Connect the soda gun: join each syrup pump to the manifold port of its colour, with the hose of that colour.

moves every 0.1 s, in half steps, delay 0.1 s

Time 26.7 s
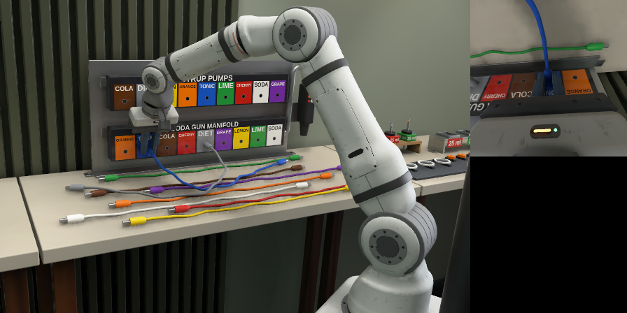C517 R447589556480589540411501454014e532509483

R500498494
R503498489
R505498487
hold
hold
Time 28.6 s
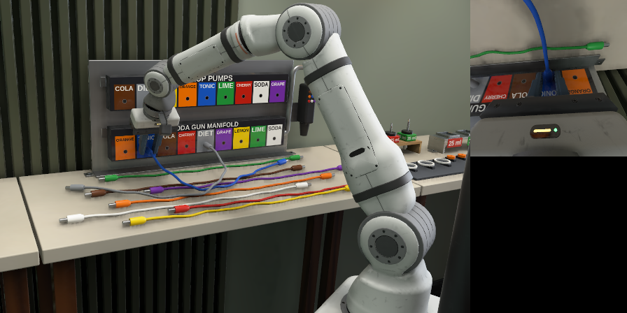C517 R447589556477587544411500454024e534507481

R510452461499494499500
R487460449500480500500
R462482445500466500500
R444506446500456500500
R436516447500452500500
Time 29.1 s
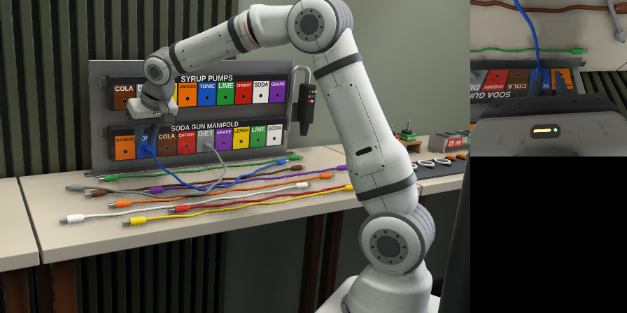C517 R445581546472587540419500442024e537504476

R434522450500452500500
R434524450499452501500
R434522450500452503500
R435522449501452501500
R435522449501452501500
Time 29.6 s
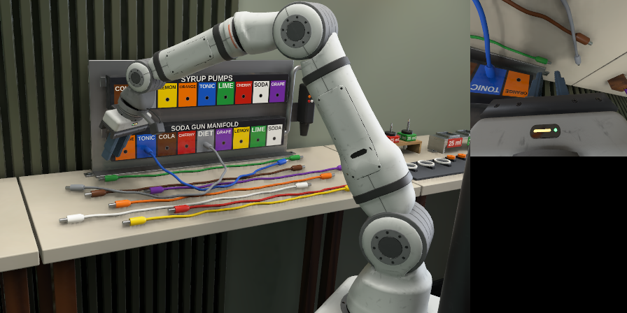C517 R427587532457587524452500412024e531507477

R439520453499454501500
R452518463499462501500
R465512472499472501500
R482504484
R496502496500496500500
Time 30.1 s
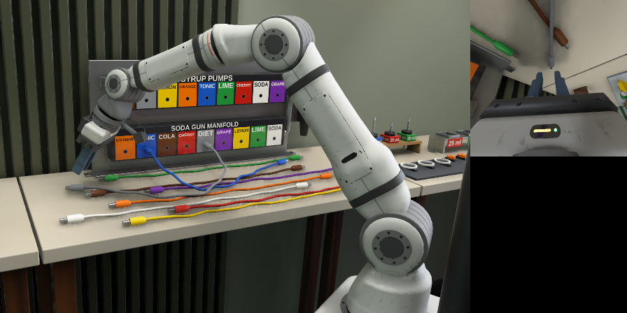C517 R413592521450587506487500401024e522513479

R500498500
hold
hold
R503502500
R503512500499504493500
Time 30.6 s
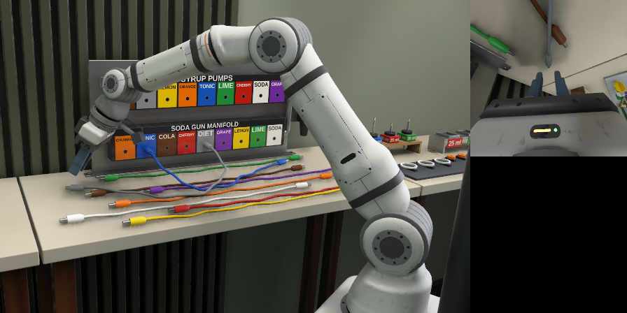C517 R412592520450587505489500401024e521514479

R503522497498508486500
R502532496499510484500
R504536499498508486500
R503534500497506491500
R500530500500502497500
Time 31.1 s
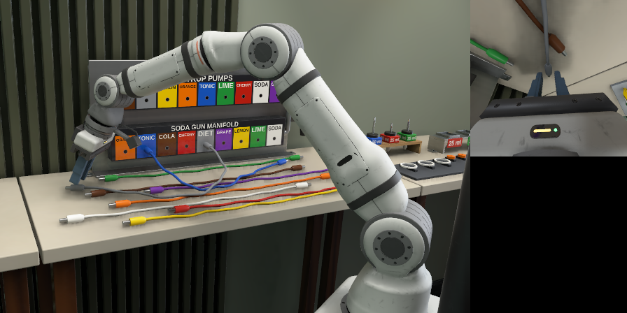C517 R413598519460591507483500401024e517517479

R500516497
hold
R500500500
R500500500500500500476
hold
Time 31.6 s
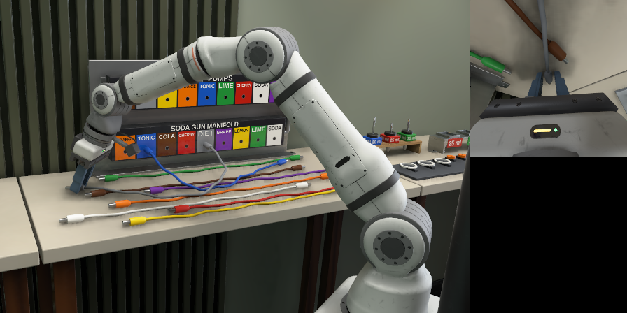C517 R413603519461592507482500402024e516518479

hold
hold
hold
hold
R506470500500502500500
R513438499500508503500
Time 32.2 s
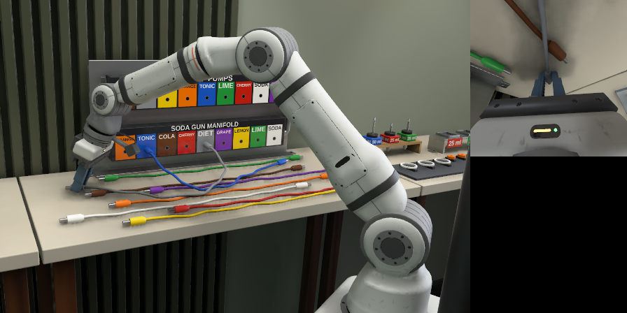C517 R413603519461592507482500402014e516518479

R531412498501518507500
R548406496503530509500
R561400495504536510500
R565400496507538510500
R566402500507540510500
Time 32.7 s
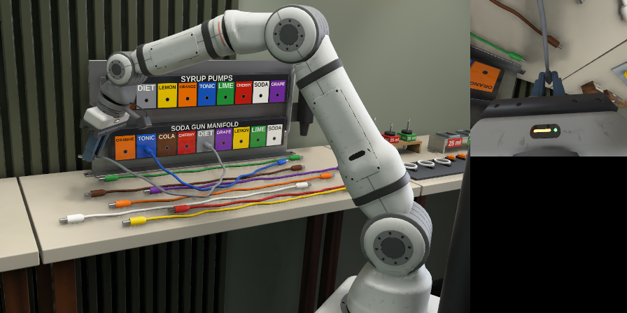C517 R424578519457588519459500409014e534504470

R569406506505542509500
R573412522505546506500
R577426538503548503500
R575454564499546499500
R568480587496544496500
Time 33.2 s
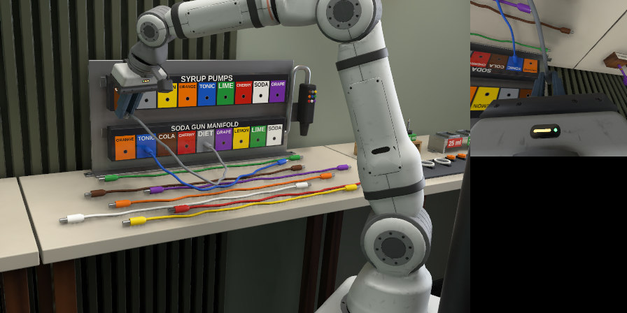C517 R442557523462585538429500430014e549497464

R550500593496536496500
R530510587496526496500
R506512571497516497500
R489512552
R489506527
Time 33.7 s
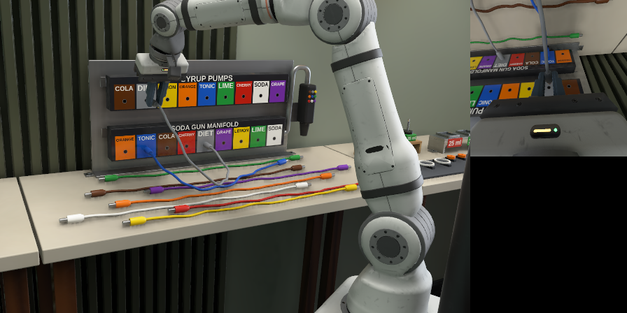C517 R452556547477587543411500454014e544501473

hold
hold
hold
hold
hold
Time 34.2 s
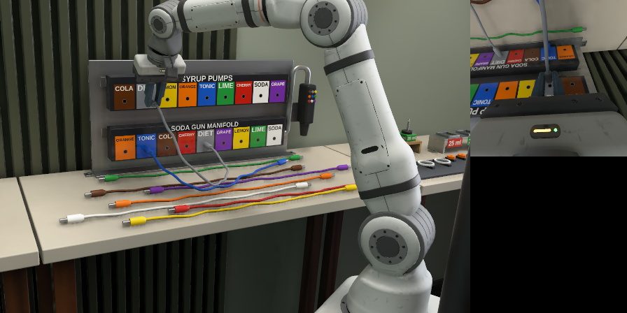C517 R451557549477587543411500454014e543501474

hold
hold
R496498507
R491498517
R491500520
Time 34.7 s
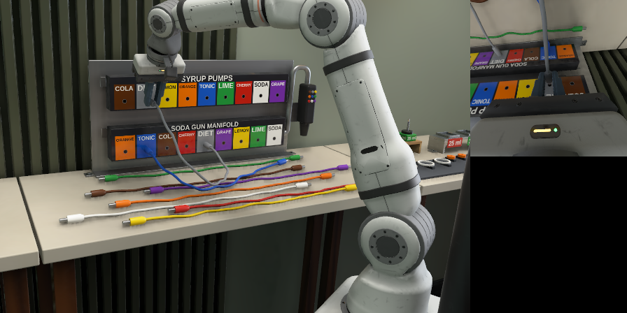C517 R451556550477587543411500454014e543501474

R491502517
R491498517
R488500519
R487500524
R487498527
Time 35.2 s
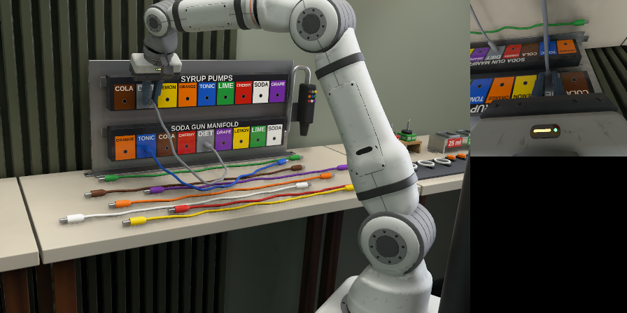C517 R448556554478588543411500454014e539504477

R484500532503500503500
R481500538
R482500533
hold
hold
